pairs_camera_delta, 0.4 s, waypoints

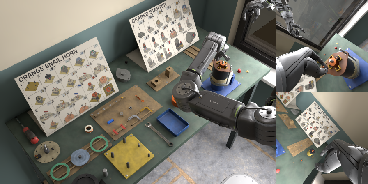R 552 -362 1520, 1 67 74, -83 -41 38, 15, tips 13 20 104, 13 58 106, 5 36 62, -8 34 56, -18 33 50. L 382 -162 1446, -9 53 84, -70 57 -43, 1, tips 13 -29 104, 14 -47 105, 6 -38 53, -8 -36 48, -18 -35 43. Base. Camera 1164, -1 -67 -74

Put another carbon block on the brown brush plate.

R: position x=-1 y=+0 z=+0 grip=+1 thumb thumb_x=+0 thumb_y=+0 thumb_z=+0 index index_x=+0 index_y=+0 index_z=+0 middle middle_x=+0 middle_y=+0 middle_z=+0 ring ring_x=+0 ring_y=+0 ring_z=+0 little little_x=+1 little_y=+0 little_z=-1 | L: position x=+9 y=+1 z=+3 rotation rx=+0.5 ry=+0.4 rz=+0.0 grip=-1 thumb thumb_x=+0 thumb_y=-9 thumb_z=-2 index index_x=+1 index_y=+9 index_z=-3 middle middle_x=+0 middle_y=+0 middle_z=+0 ring ring_x=+0 ring_y=+1 ring_z=+1 little little_x=+1 little_y=+1 little_z=+1 | base forward=-1 left=+0 turn_left=+0.0
